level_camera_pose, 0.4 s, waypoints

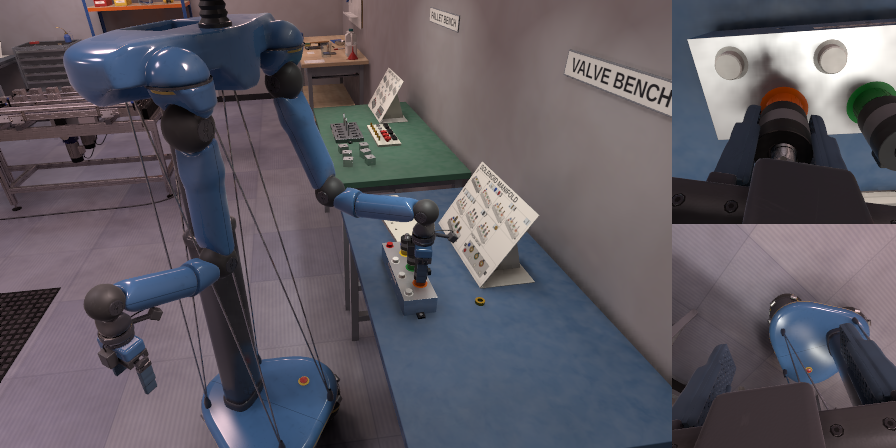R -486 806 685, 0 100 0, -86 0 50, 94. L 238 861 1109, 0 100 0, 12 0 99, 41. Base. Camera 959, -2 52 86, 100 3 0
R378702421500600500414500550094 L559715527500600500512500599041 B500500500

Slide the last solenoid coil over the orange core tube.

L559716527500600500512500599052
